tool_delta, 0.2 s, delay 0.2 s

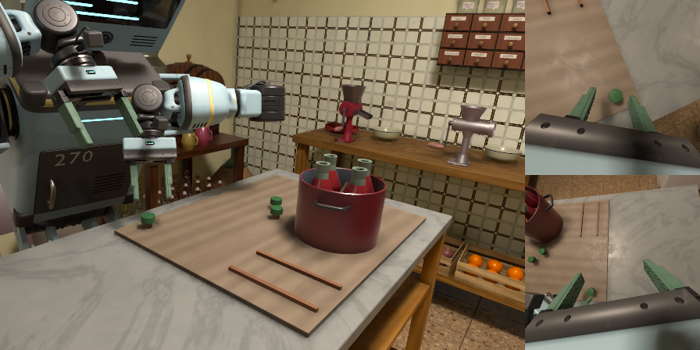R -250 152 671, 52 82 -25, -44 0 -90, 105. L -219 308 806, 17 86 -48, -94 0 -33, 57. Base. Camera 393, 2 30 95, 100 -6 0

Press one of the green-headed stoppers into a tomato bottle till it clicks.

R500500500 L494511502498499501500
